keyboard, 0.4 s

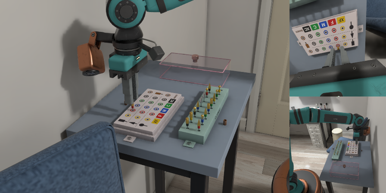R -51 379 717, 0 100 0, -43 0 -90, 17. Camera 442, -2 47 88, 100 5 0

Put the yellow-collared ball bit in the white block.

> d63 r14 w18
